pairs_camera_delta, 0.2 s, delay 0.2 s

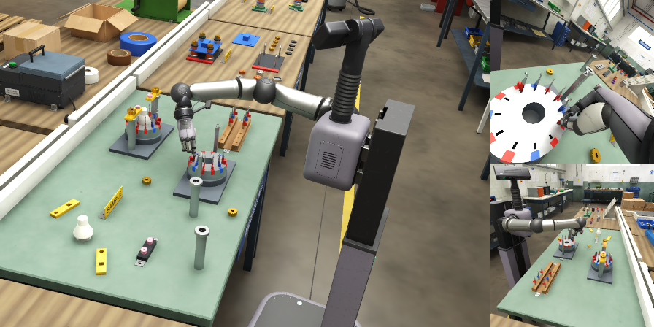R -170 -34 1770, 12 87 48, 8 48 -88, 0, tips 12 31 104, 14 43 105, 6 37 61, -9 34 54. Base. Camera 1000, 11 -85 -51

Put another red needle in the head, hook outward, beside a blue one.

position x=-1 y=+0 z=+3 rotation rx=-0.1 ry=+0.0 rz=+0.0 thumb thumb_x=+0 thumb_y=+3 thumb_z=-1 index index_x=+0 index_y=+1 index_z=-1 middle middle_x=+0 middle_y=+0 middle_z=+0 ring ring_x=+0 ring_y=+0 ring_z=+1
